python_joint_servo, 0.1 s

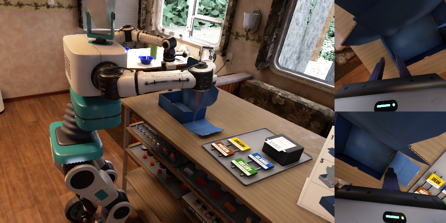R joints 99 24 -91 78 97 -93 27, 532 -113 117, 2 1 -100, 46 -89 -1, 0. L joints 100 32 -93 98 90 -91 51, 497 135 110, 15 6 -99, -26 -96 -10, 40. Torso joints 325. Base. Camera -179 -1020 628, 45 77 -45, 88 -46 11
right.servo_j([1.724, 0.418, -1.595, 1.366, 1.696, -1.615, 0.468])
right.gripper.move(0.000)
left.servo_j([1.749, 0.555, -1.622, 1.718, 1.564, -1.581, 0.884])
left.gripper.move(0.040)
torso.move(0.325)
base.move(0.000, 0.000, 0.000)

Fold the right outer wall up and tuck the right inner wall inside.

right.servo_j([1.715, 0.492, -1.581, 1.440, 1.676, -1.601, 0.309])
left.servo_j([1.738, 0.582, -1.612, 1.744, 1.558, -1.569, 1.037])
